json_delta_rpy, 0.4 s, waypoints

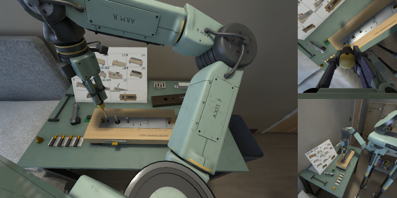R 413 292 258, 0 1 -100, -27 -96 -1, 31. Base. Head 22 48. Camera 229 29 536, 62 25 -74, 37 -93 0

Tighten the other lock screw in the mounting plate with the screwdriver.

{"arm": {"position": {"x": 0.5, "y": -0.6, "z": -1.4}, "rotation": {"roll": -0.5, "pitch": 0.0, "yaw": -2.9}, "grip": 0.01}, "base": {"forward": -0.4, "left": -0.3, "turn_left": 0.0}, "head": {"pan": -0.2, "tilt": -0.1}}
